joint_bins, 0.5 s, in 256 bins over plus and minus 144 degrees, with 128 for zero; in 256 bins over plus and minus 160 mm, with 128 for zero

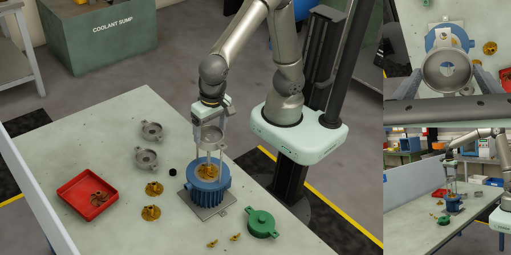R joints 25 13 39 100 -9 70 -70, 495 66 302, 0 0 -100, 100 -6 0, 86. Torso joints 461. Base. Camera 1121 710 1117, -49 -57 -66, -76 65 1

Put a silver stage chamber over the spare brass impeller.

128 128 128 129 128 126 128 175 128 128 128 128
